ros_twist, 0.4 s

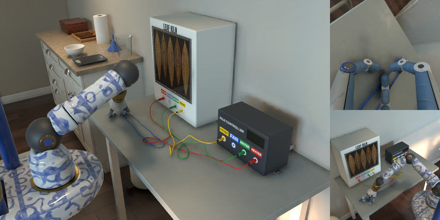R 465 452 8, 11 56 -82, 93 23 28, 22, tips 0 -19 133, 16 10 133, -16 10 132. Base. Camera -9 -946 758, 42 78 -46, 87 -50 -5

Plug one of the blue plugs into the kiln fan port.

twist: {linear: {x: -0.043, y: -0.038, z: -0.002}, angular: {x: 0.00, y: 0.00, z: 0.00}}
gripper: {position: 0.022}
thumb: {thumb_x: 0.000, thumb_y: 0.000, thumb_z: 0.000}
index: {index_x: 0.000, index_y: 0.000, index_z: 0.000}
middle: {middle_x: 0.000, middle_y: 0.000, middle_z: 0.000}
cmd_vel: {linear: {x: 0.000, y: 0.000}, angular: {z: 0.000}}
